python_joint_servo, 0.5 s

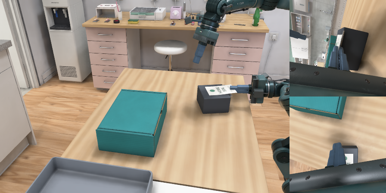R joints 101 -1 -99 49 -77 68 -156, 625 61 1019, 27 27 -93, 44 -89 -13, 0. L joints 60 17 -112 108 -30 -101 18, 468 18 881, 100 -1 -8, -8 0 -100, 0. Torso joints 377. Base. Camera 595 1040 1411, 21 -84 -50, -97 -22 -3
right.servo_j([1.758, -0.010, -1.735, 0.850, -1.347, 1.183, -2.726])
right.gripper.move(0.000)
left.servo_j([1.053, 0.289, -1.957, 1.885, -0.529, -1.757, 0.313])
left.gripper.move(0.000)
torso.move(0.377)
base.move(0.000, 0.000, 0.000)

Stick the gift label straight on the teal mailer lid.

left.servo_j([1.062, 0.295, -1.950, 1.900, -0.522, -1.759, 0.302])
